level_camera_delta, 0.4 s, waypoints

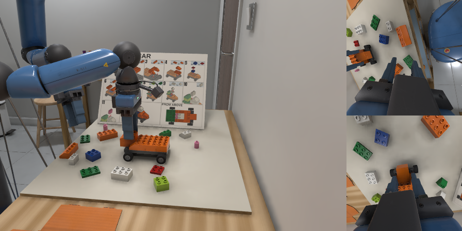R -123 312 671, 0 100 0, 11 0 99, 38. L -311 313 748, 28 90 -33, -73 42 53, 42. Base. Camera 396, 1 36 93, 100 -1 0

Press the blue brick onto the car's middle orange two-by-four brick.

R437471484504498485500 L500501500 B500500500
